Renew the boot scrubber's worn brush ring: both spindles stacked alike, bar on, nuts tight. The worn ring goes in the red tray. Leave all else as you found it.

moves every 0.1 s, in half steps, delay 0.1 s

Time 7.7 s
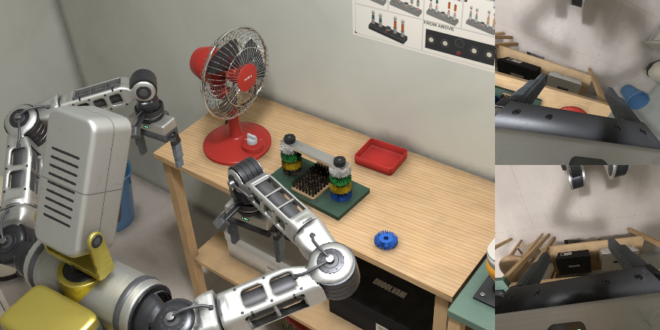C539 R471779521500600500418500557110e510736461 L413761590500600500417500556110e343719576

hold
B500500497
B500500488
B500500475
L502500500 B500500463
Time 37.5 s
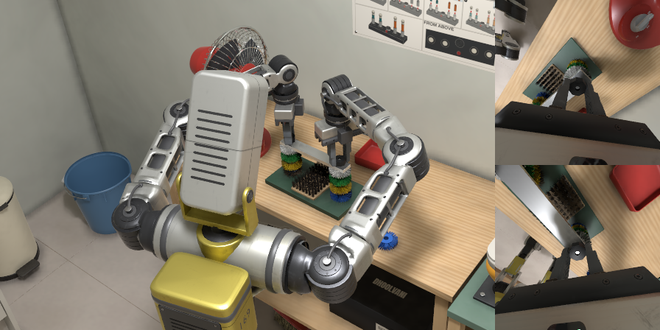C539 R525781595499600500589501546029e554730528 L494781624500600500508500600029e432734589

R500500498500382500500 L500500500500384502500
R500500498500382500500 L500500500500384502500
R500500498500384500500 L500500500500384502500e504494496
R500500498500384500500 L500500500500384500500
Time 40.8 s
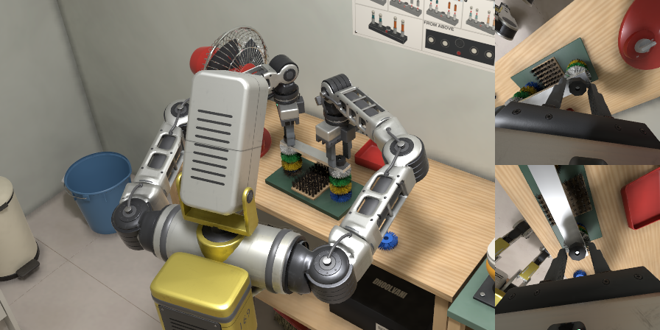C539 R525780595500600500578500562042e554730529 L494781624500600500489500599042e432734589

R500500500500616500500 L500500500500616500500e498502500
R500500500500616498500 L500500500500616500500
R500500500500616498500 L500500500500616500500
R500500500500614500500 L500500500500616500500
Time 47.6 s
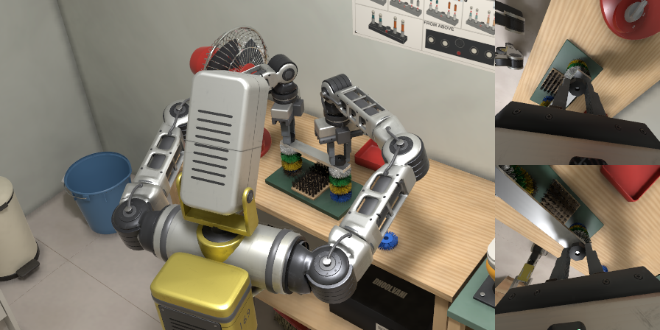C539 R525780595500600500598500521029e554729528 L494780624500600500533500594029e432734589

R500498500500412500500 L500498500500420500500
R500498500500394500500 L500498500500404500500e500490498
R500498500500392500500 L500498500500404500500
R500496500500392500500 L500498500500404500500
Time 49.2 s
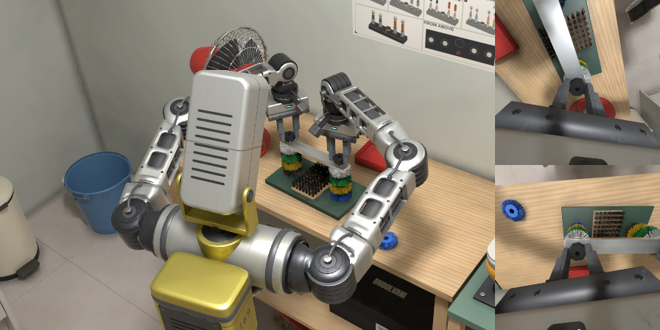C539 R525779595500600500414500552029e555734529 L494779624501600500403501475029e432731588

R504476496 L494476501
R524468480 L468468497e468474503
R551474463 L439474494
R571504447 L415502492
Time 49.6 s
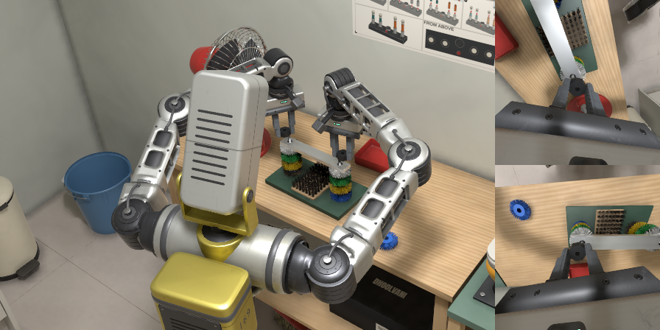C539 R529774592500600500414500552029e556732528 L490774624500600501403501475029e429729588

R579542440 L403540489
R571580445 L415578492
R558600454 L433602492e429538511
R553608461 L445610493e446538507
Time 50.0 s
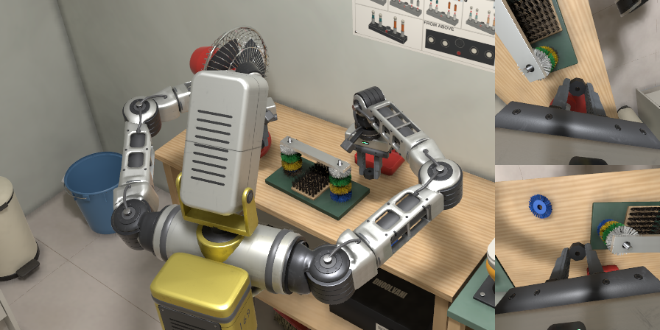C539 R544785580500600500414500552029e569737515 L472785622501600500403501475029e407730592

R547602465 L451604495e454538504
R532588475 L465588495
R519574486 L480572498
R509556493 L492554499
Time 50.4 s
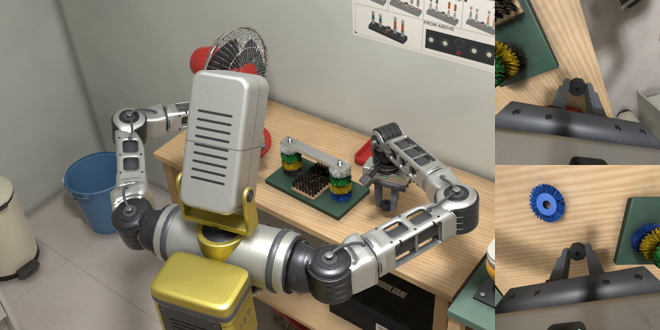C539 R553806574500600500414500552029e576746506 L463806621500600500403501475029e397739593

R504538498 L498538500
R498518500 L500518500
R498504500500500500517 L500506500500500500517
L500500500
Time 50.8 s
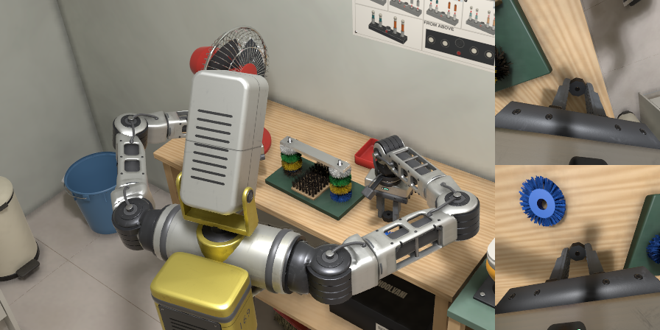C539 R553813573500600500415500552030e576750505 L462813621501600500403501475029e397743593

R500500502
hold
hold
hold
R500486500 L500486500
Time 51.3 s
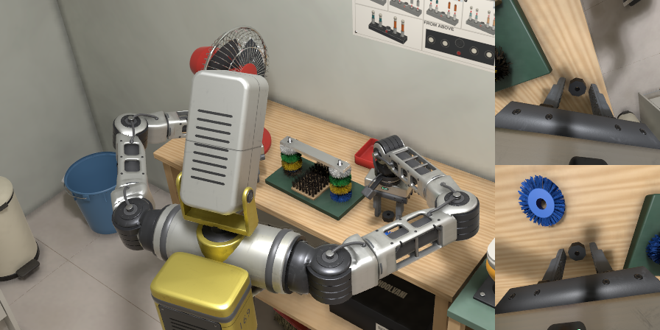C539 R553813573500600500414500552046e576750505 L462813621500600500403500475046e397743593

R498468500500504500503 L500472500502506502522
R493442507500516500500 L494460501506534503500
R481422516500532500500e490460517 L490456503509568505500e487474493
R468406525500556500500 L486466503513594507500e479478492
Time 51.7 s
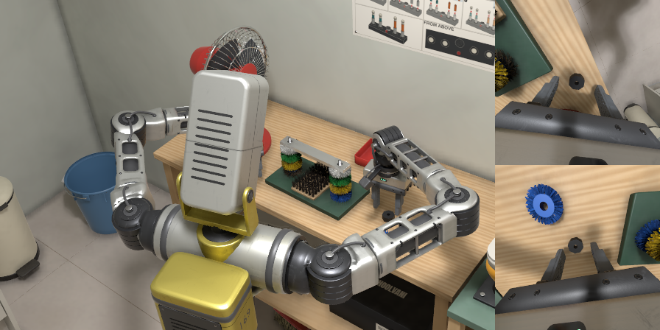C539 R552804574500600500419500559049e576748506 L461807621499600503400499492068e396740593

R459400532498574500500 L484482504515608509500e475488492
R455400538498582500500 L482490504517614510500e471496493
R450404543500584500500 L484490504517616510500e467496491
R437426552500586500500 L486488501515616509500e459498488
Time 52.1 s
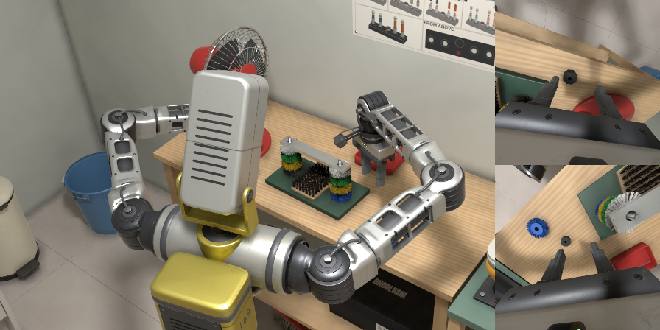C539 R543783582500600500461500592049e570737514 L458803622500599516425489565068e391737591

R422454564500588500500 L488488501515614511500e461500488
R412480573500588498500 L488490503517614512500e463504487
R411498575502584498500 L486490501518614516500e462500485
R412506573502580500500 L484490502521610526500e473496489
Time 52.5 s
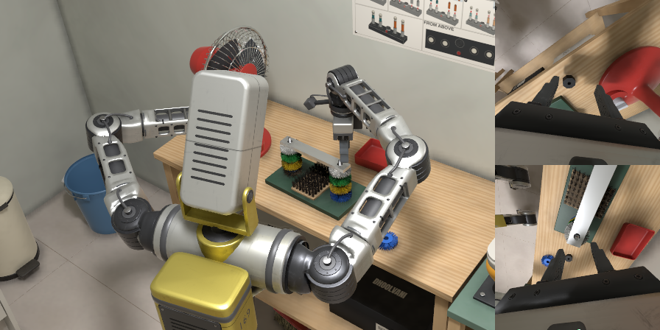C539 R526774596500600499524501597049e555730528 L455800622509597524500476597068e383737589

R420508568502574500500 L484488502527608532500e481492490
R441522552502556500500 L484488502527608536500e481492490
R461536532502536500500 L482488504528608538500e477496488
R485540515500518500500 L486488503529608535500e472496485
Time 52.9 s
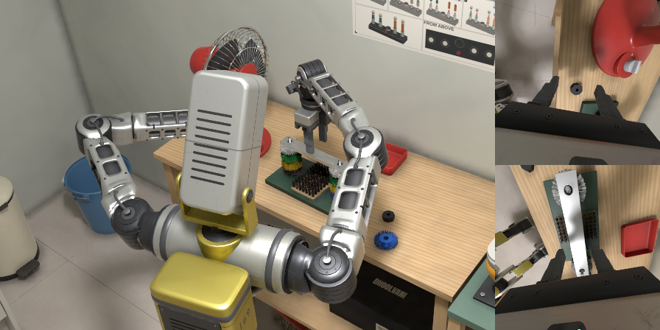C539 R511777608500600500566500575049e535731540 L451797622510593535575470559068e377736586

R497532506 L486488501529606535500e466498481
R500522500 L488488501527600534500e466500481
R500516500 L490490501525592532500e468502481
L492492501518570524500
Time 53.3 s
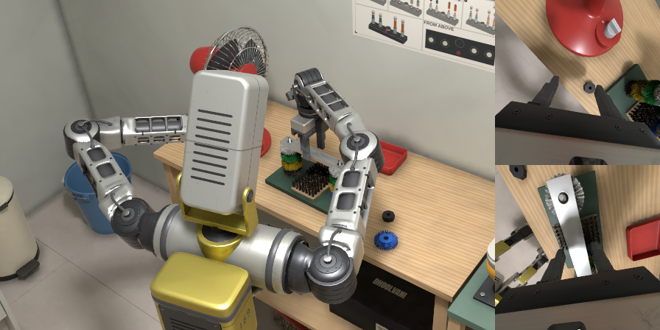C539 R510783609500600499569500572049e533734542 L449795623517588544598488485068e371736583

R500504500500500500460 L494496499511544515500
R502500500500500500460 L498498500505522508500
R502500500500500500462
R500500500
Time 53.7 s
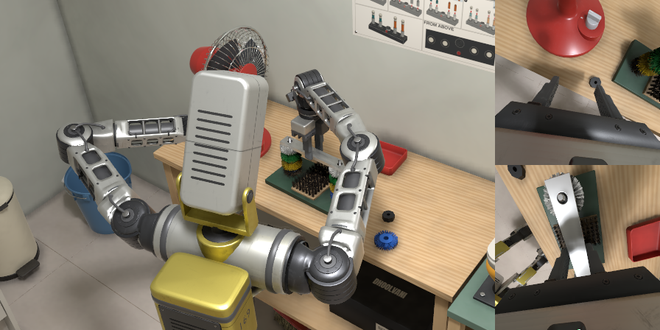C539 R510784609500600500569500572032e533735542 L448794623522587545590500456068e367736580

hold
hold
R500490500 L521498492500496500500
R500480500 L546494482500494500500
R500468500 L579490468500490500500
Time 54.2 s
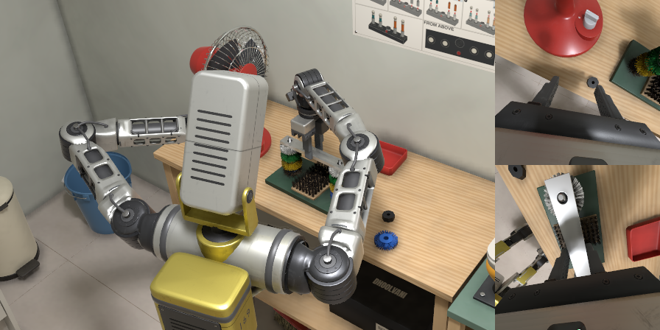C539 R510783609500600499569500572032e533735542 L451794622521587545591500458068e368736581

R504462500 L606488458500484500500e613466544
R527458491 L622492452502482500500e638464539
R555460485 L626498454502482500500e647472526
R586474476 L618510471500484498500e638490515
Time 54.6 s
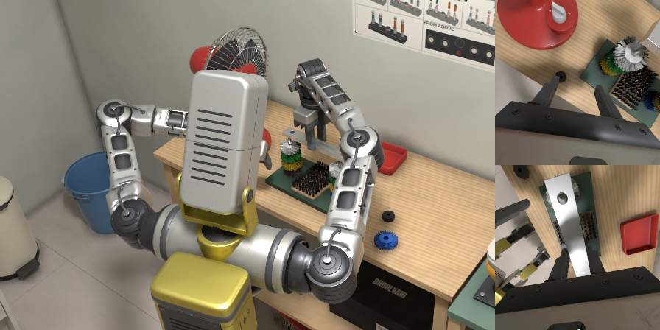C539 R514775608500600500569500572032e533731541 L474792613515587548595500468068e391729589

R606494470 L604520494500486498500
R616504469 L569526528
R613512467500500500500 L533528555500498500500
R604532470 L512526563
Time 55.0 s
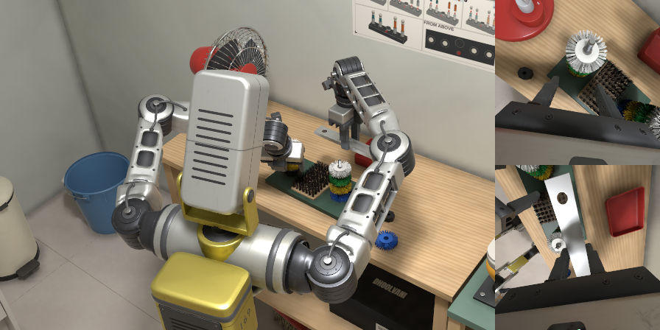C539 R536774602500600500569500572032e548730533 L492796614512587549597500477068e416730591

R594558473 L511520553
R584578476 L510514537
R574588479 L504508526
R559594484 L501504512
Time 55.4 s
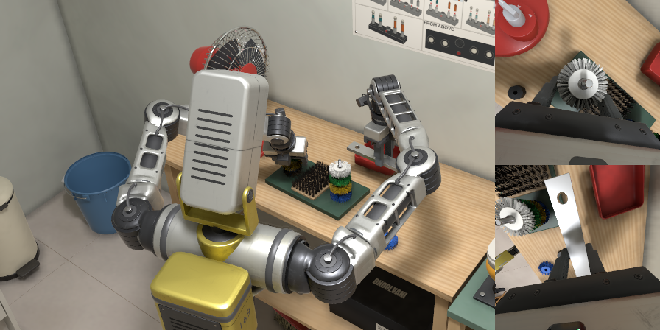C539 R556787596500600500569500572032e560736525 L495800624512587548597500477068e418735592

R545594488
R525584492502498500500 L500500500
R512570497
R502550500500500500500
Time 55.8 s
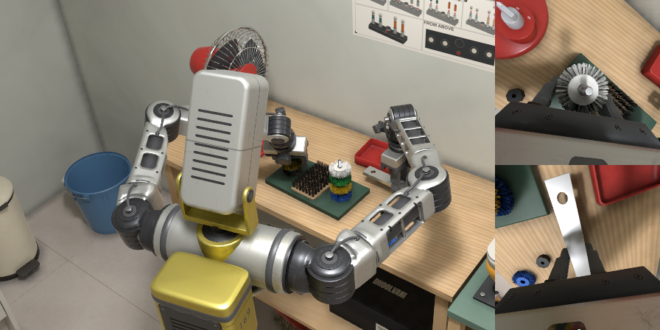C539 R564807594500600500569500573032e565746522 L495801625512587549597500476068e419735592

R500534500
R498516500
R500506500500500500517 L500500500500500500460
L500500500500500500460
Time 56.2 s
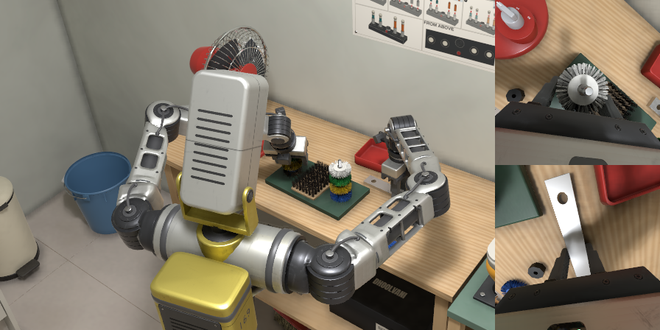C539 R564813594500600500569500572032e565749522 L495801625512587549597500476068e419735592

L500500500500500500460
L500500500500500500490
L500500500500500500490
L500500500500500500490
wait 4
L500488500
L500474500
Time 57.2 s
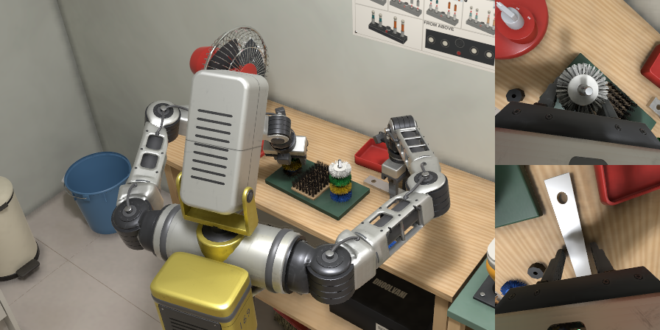C539 R564813594500600500569500572049e565750522 L495801625512587549597500476056e419735592

L500454500
R500498500 L500442500
R500488500 L500430500e495464490
R496472500502502500515 L500424500e497460488
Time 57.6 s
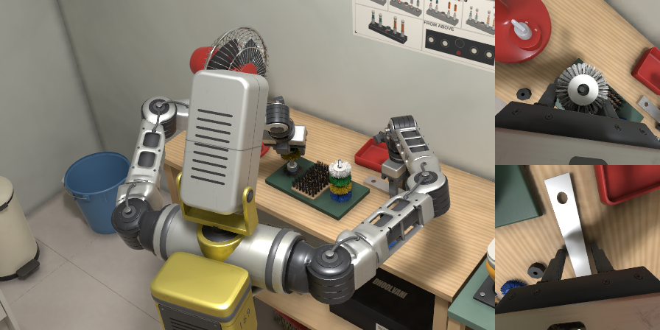C539 R564813594500600500569500572049e565750522 L495790625512587549597500476056e417732592

R484444504504510498500 L500424500
R471420507506520497500 L498430500
R451404511510532495500e494442499 L492444499
R437398514513544493500 L486458499
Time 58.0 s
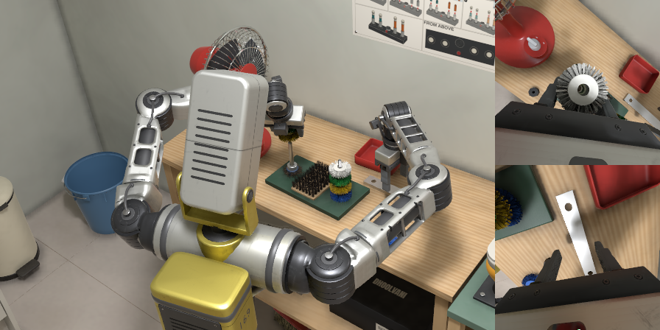C539 R560800595501600504576497565064e565744521 L494775625512587549597500476056e417724589

R429394517515548493500 L474476498500504500500
R423400517515550493500 L462490500500506500500
R407424519516552495500 L448506499500506500500
R392450522518552498500 L433520496500508500500e428504499
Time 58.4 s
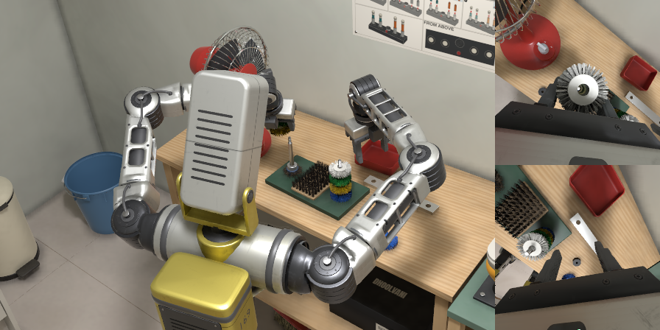C539 R544778598510599513593486533064e561731522 L488770625514587548596500474056e410722589

R384476523522550500500 L421534495500510500500
R378492524522548500500 L415544494500510500500
R376500524522548500500 L413554494500510500500
R376500526522548500500 L413558496500510500500
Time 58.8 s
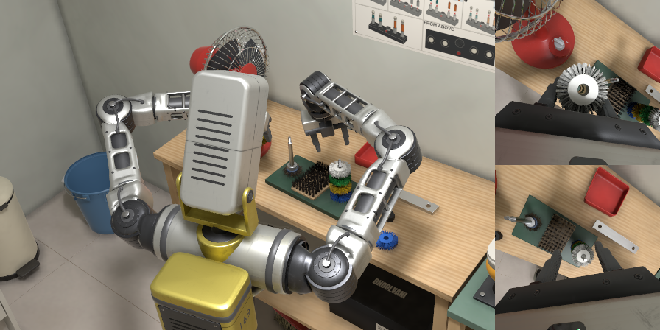C539 R519773603517596523598483495064e550724529 L471778624517586548594500467056e393726588

R376502524522548502500 L419554496498510500500
R382512523522550502500 L427550495498510502500
R401546519526550504500 L439542496500508502500
R425580517529548505500 L451534497500506500500
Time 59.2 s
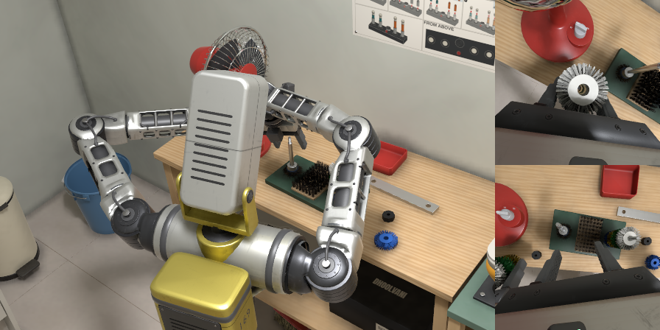C539 R495774608526592529592486462064e530723539 L456788623520587546592500460056e374734584

R460600522525540506500 L468522499500504500500
R489598529518532504500 L480512500
R518582540510518503500 L492506499500502500500
R537562547
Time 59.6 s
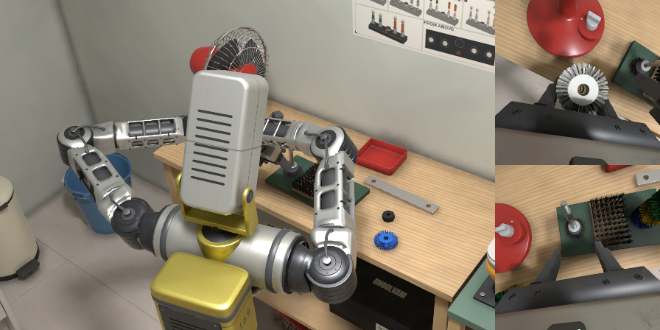C539 R486796614534587536575499434064e518732544 L448794623522587545590500457056e367738581

R543548546 L500500500
R536542541
R525530530
R518520518
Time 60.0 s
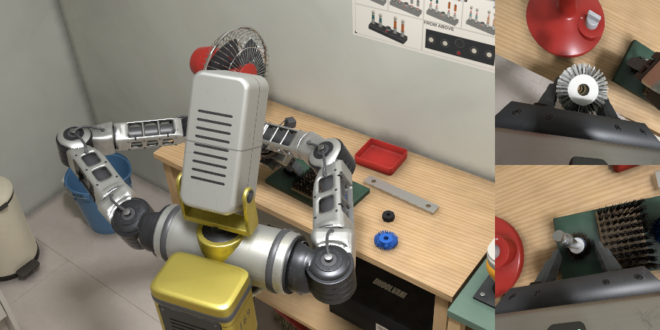C539 R494806623534587537575499433064e517741546 L448794623522587545590500457056e366739580

R509508509
R502502502502500500460
R500500500502500500460
R502500500500500500460
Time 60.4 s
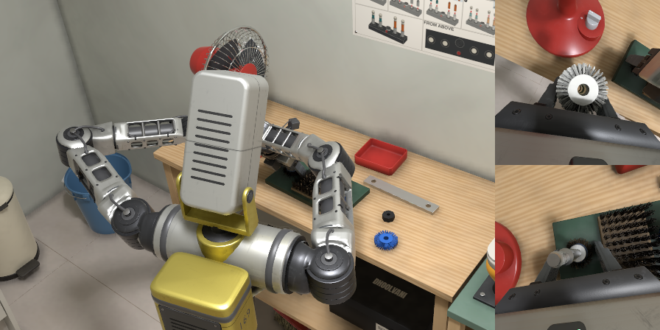C539 R495808625534586537575500433056e517744547 L448794623522587545590500457056e366739580

R500500500500500500490
R500500500500500500490
R500500500500500500490
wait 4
R500488500
R500474500
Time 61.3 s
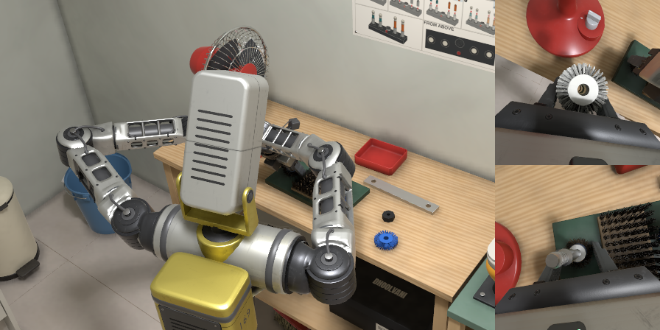C539 R495808625534587537575500433056e517744547 L448794623522587545590500457056e366739580

R500454500
R500440500
R500426500
R500416500
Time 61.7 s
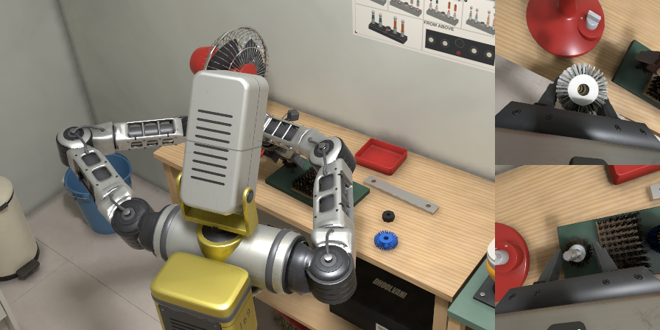C539 R495799625534587537575500433056e517739546 L448794623522587545590500457056e366739580

R500410500
R500414502
R502424502
R504438500
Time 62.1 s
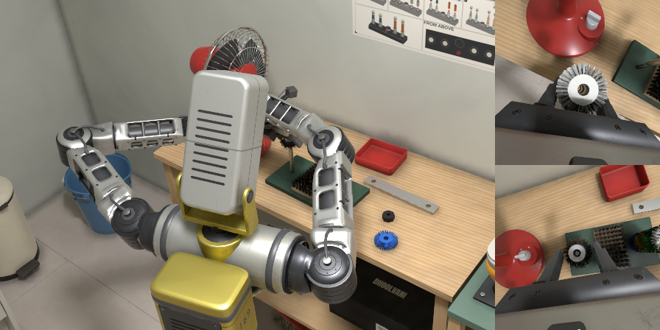C539 R495783625533587537575500433056e516731544 L448794623522587545590500457056e366739580

R514456499500498500500
R524472502500494500500
R540488502500492500500
R553498503500490500500
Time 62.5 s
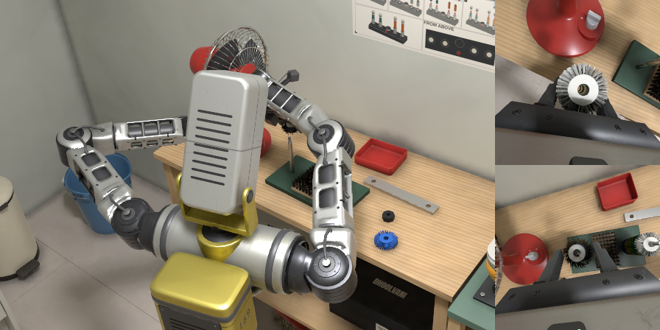C539 R498770625533587538576500435056e518726543 L448794623522587545590500457056e366739580

R571506503498488502500e559494486
R583514502498486502500
R591522503500484500500
R591532503500482500500
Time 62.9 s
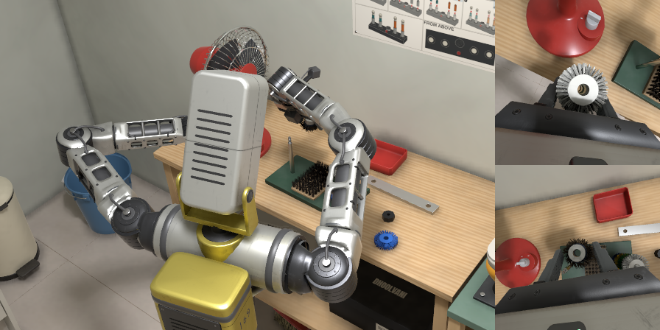C539 R512771626528587540581500442056e530725540 L448794623522586545590500457056e366739580

R587544504500482500500
R583556502500482500500
R581564502500480500500
R579564503500480500500
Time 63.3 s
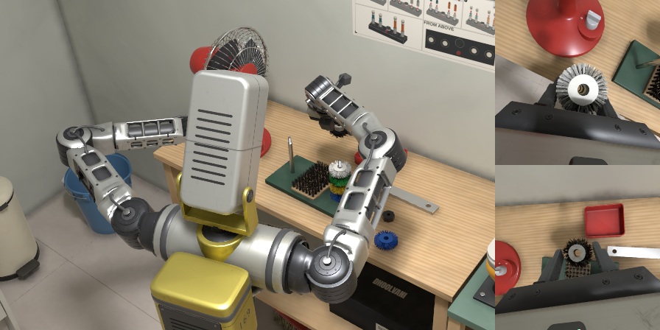C539 R531780627523587544588500453056e545731535 L448794623522586545590500457056e366739580

R575560503502482500500
R569554504502486500500
R557546503502488498500
R544536502500490498500
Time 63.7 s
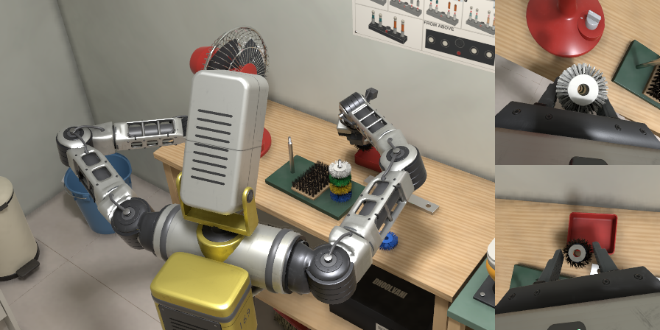C539 R547793627517587547594500466056e554739531 L448794623522587545590500457056e366739580

R530524501500492500500
R518514500
R508506499
hold
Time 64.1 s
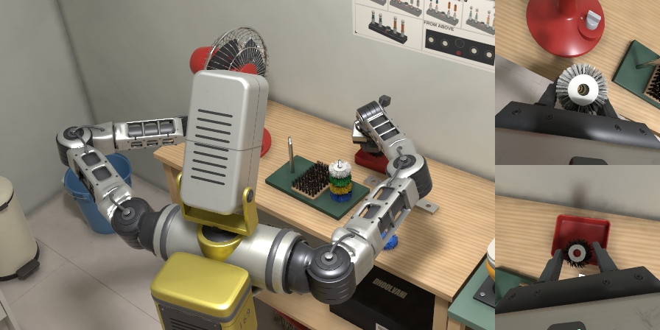C539 R555799627514587548596500471056e557744530 L448794623522587545590500457056e366739580

R500500500
hold
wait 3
R505500514
R511502529
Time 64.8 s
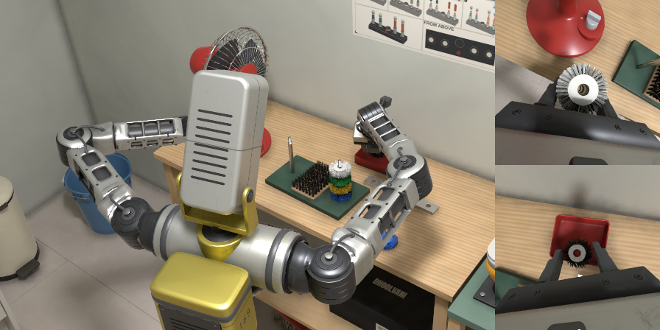C539 R555800627515587548596500471056e557744530 L448794623522587545590500457056e366739580

R514512537
R515524535
R510536523
R503544508
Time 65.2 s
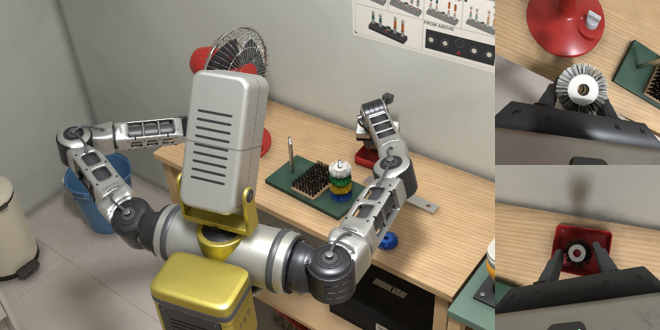C539 R558802634514587548596500471056e549748536 L448794623522587545590500457056e366739580

R500538500
R500526500
R500514500
R500504500500498500510
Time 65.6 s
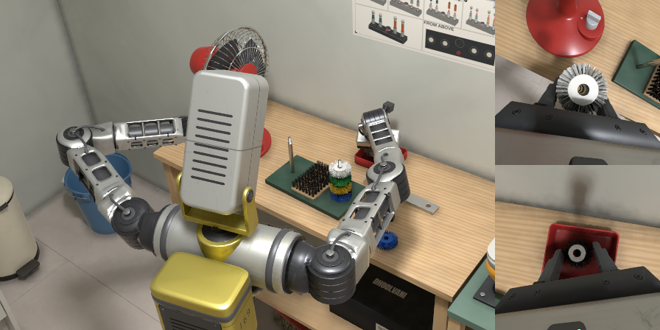C539 R558810635514587548596500471056e546753537 L448794623522587545590500457056e366739580

R500500500500498500508
R502500500500500500500
hold
hold
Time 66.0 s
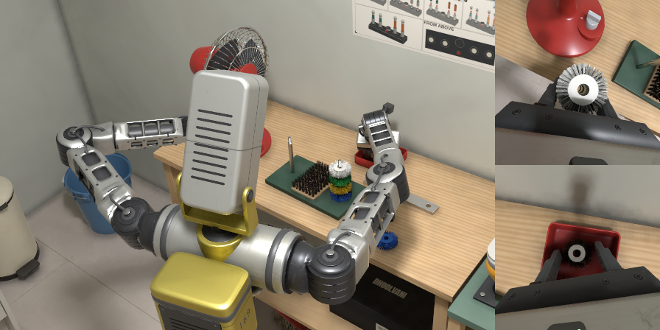C539 R558811635514587548596500472064e546754537 L448794623522587545590500457056e366739580

hold
R500490500
R500480500
R500468500
R498460496500500500512
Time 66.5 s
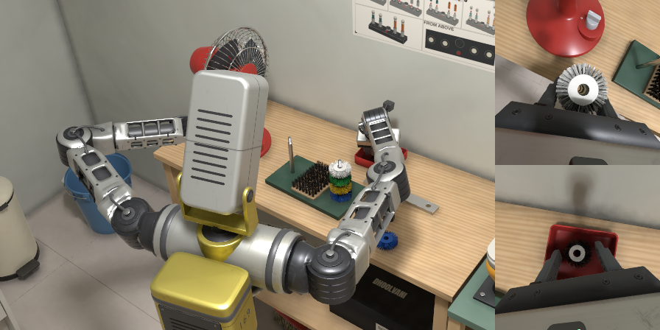C539 R558808635514587548596500472064e547752537 L448794623522587545590500457056e366739580

R496450474500502500500
R495444446500504500500
R494448418500506500500
R491460400498506500500
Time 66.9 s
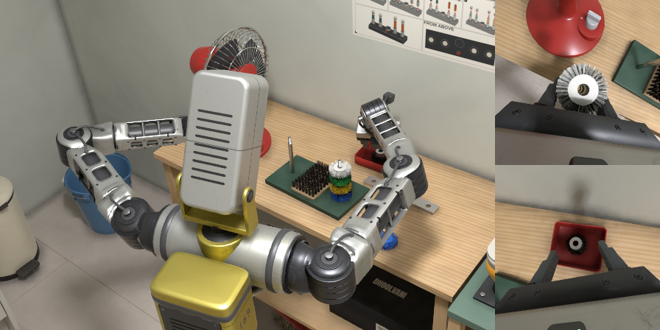C539 R557797628515586548595500470076e555745532 L448794623522587545590500457056e366739580

R487472389498506500500e568452411
R487482381498508502500e560460410
R486496377498508502500e552476413
R486512375498508500500e546490413
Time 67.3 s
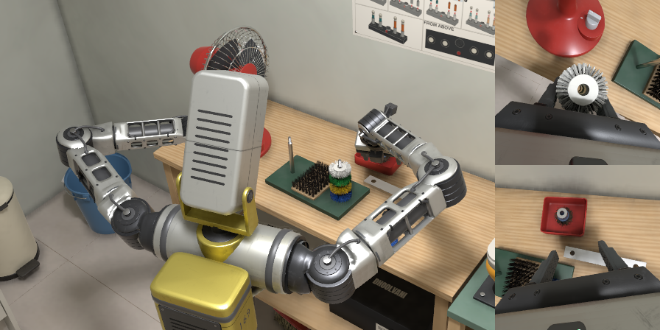C539 R555791604518586547594500465076e569735514 L448794623522587545590499457056e366739580

R486524377498508500500e540504416
R486530379498508500500e534510418
R488532379500506500500e530514415
R487532381500506500500
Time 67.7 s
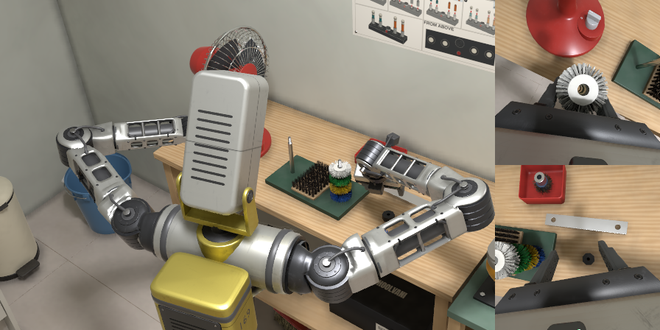C539 R552796578521586546592499460076e578734495 L448794623522587545590499457056e366739580

R488528395498506502500
R490524413498506502500
R494520434498506500500
R496512458
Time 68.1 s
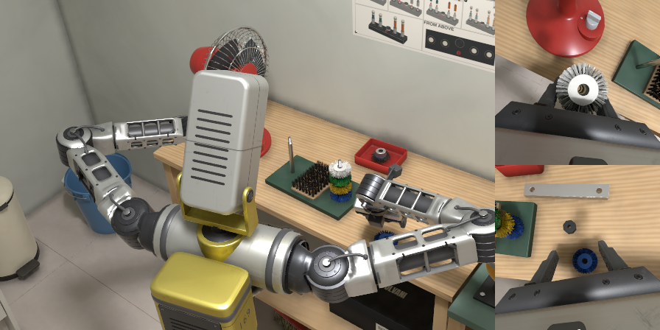C539 R549801557522586545590500456076e583739479 L448794623522587545590500457056e366739580

R498506478
hold
hold
hold
hold
